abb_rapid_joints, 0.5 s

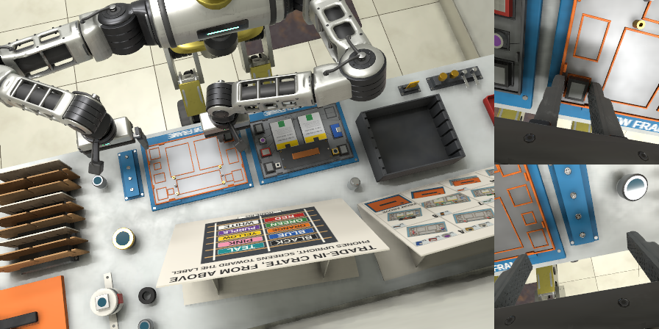R joints 108 84 -89 136 -75 102 -127, 282 -305 81, 0 0 -100, -1 -100 0, 110. L joints 107 5 -101 113 -78 75 -76, 286 -43 14, 0 1 -100, -1 -100 -1, 29. Torso joints 230. Base. Camera 668 -67 989, -29 5 -96, 25 97 -2
T_ROB_R: MoveAbsJ [108.0,84.4,-89.4,135.6,-75.3,101.6,-126.8], vmax, fine, tool0;
T_ROB_R: g_MoveTo 110.0;
T_ROB_L: MoveAbsJ [106.6,5.5,-101.0,113.1,-77.9,75.5,-76.1], vmax, fine, tool0;
T_ROB_L: g_MoveTo 29.1;
Set_torso [229.5];
Set_base [0.0,0.0,0.0];

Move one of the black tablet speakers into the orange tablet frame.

T_ROB_R: MoveAbsJ [108.1,84.4,-89.4,135.5,-75.3,101.7,-126.8], vmax, fine, tool0;
T_ROB_L: MoveAbsJ [108.8,7.4,-99.5,113.8,-75.5,76.3,-77.3], vmax, fine, tool0;
T_ROB_L: g_MoveTo 32.6;
Set_base [-0.1,0.0,0.0];
